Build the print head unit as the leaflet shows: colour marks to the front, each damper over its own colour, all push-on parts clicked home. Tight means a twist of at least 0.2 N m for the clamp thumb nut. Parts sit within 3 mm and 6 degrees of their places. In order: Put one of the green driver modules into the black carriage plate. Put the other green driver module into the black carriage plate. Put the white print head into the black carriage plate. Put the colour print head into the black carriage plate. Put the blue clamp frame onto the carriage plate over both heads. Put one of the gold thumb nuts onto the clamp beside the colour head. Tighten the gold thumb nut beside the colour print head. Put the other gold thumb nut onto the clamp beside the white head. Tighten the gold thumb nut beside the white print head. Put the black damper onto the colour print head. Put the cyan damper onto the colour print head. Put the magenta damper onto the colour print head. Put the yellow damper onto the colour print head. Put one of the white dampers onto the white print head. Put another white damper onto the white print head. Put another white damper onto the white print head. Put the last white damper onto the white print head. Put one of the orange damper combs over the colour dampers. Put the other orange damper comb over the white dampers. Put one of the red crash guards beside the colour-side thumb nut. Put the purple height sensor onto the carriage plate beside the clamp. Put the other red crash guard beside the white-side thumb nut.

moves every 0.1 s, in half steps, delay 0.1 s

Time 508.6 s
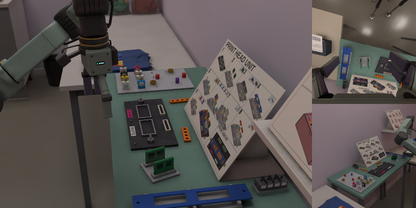C528 R468602434500600500462500593120e440572515

hold
B504499500
B514495500
B529489500
B541485500
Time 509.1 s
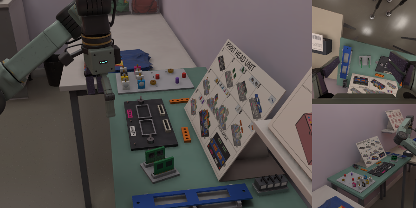C528 R473602435500600500463500593120e446572515

B551481500
B556480500
B557479500
B553481500
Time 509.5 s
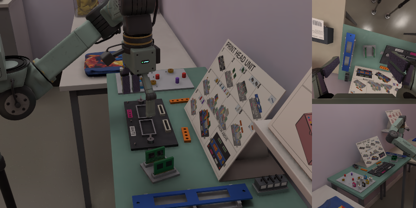C528 R498602435500600500463500593120e470572516

B546483500
B535487500
B520492500
hold
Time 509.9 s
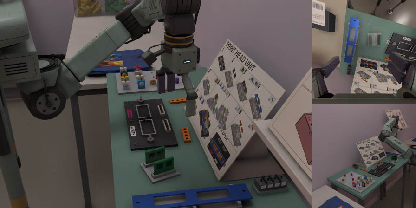C528 R515603436499600500463500593120e487572516

hold
hold
hold
hold
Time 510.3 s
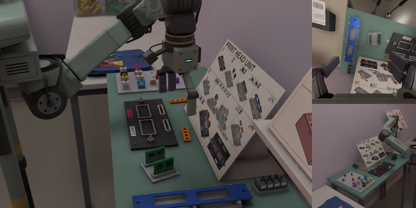C528 R514602436500600500463500593120e487572516

hold
R495508505500498500460
R488524510500498500460
R483554515500496500460
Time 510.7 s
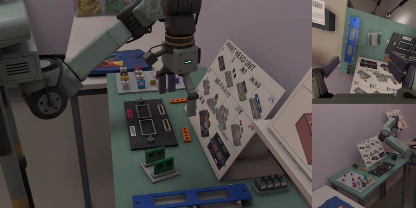C528 R513604437500600500462500592116e487573518

R480582518500496500460
R478598518500494500460
R478600518500494500460
R478600518500494502460
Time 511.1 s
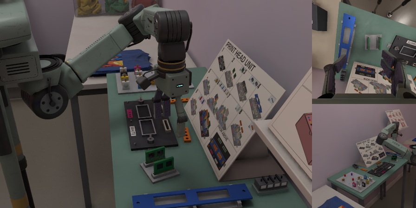C528 R509624440501600500458500591082e487580526

R480594518500496502460
R485574513500498500460
R493552507500498500460
R498528502500500500463
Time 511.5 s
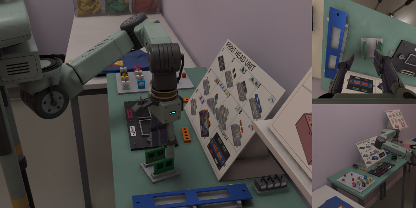C528 R506640443500600500456500590046e487587531

R500510500
hold
hold
R500518502
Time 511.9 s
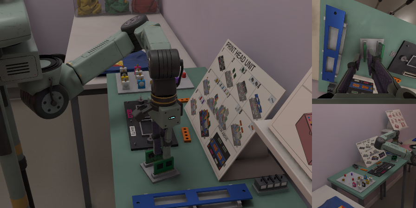C528 R506641443500600500456500590018e488588531

R500536502
R500542502
R500536502500500500482
R500522500
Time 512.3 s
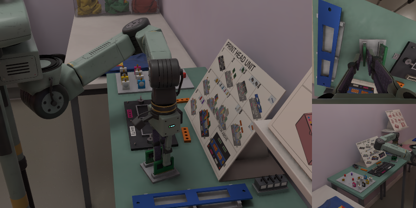C528 R506649444500600500456500590017e489591532

R500510500
hold
hold
hold
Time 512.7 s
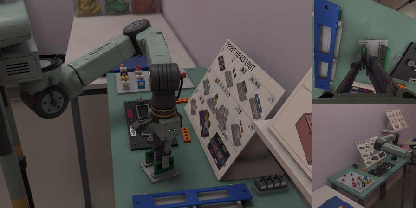C528 R506650444500600500456500590007e489592532

hold
R500476500
R503454505500498500500
R518454530500482500500e474474519
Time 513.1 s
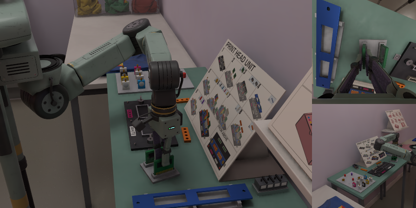C528 R506646444500600500456500590007e488590532

R537470559500466500500
R549484581500452502500
R551494592500446500500
R546500595500444500500
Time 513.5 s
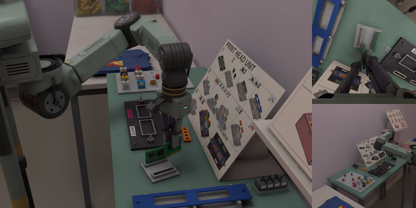C528 R515642459499600499430500571007e479588542

R539500600502440498500
R525500605502438500500
R511498606502436500500e442520553
R485498601500438500500e433526558
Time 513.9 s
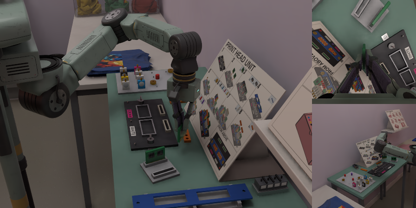C528 R521641481500600500406500534007e467589553

R465502599500440500500e415512554
R451500592502444500500e402496547
R448504583502450500500
R462518556502466500500
